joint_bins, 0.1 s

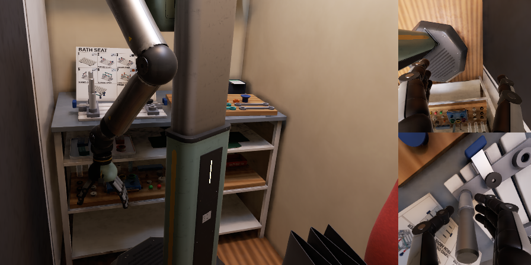R joints 76 48 -105 90 -66 -9 14, 508 -308 916, 0 -1 -100, -47 89 -1, 40, tips 0 -30 145, 23 27 147, 0 28 147, -23 28 146. L joints -49 1 0 98 0 -48 -131, 75 251 671, 0 2 -100, 66 75 2, 126, tips 0 76 145, 23 -74 147, 0 -74 147, -23 -74 147. Torso joints 901. Base. Camera -772 791 1301, 60 -72 -35, -75 -65 6

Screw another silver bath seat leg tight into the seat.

131 127 123 128 131 130 85 82 128 128 128 128 128 128 128 128 128 128 128 128 128 128 128 128 128 128 128 255 128 128 128 128 128 128 128 128 128 128 128 128 128 128 128 128
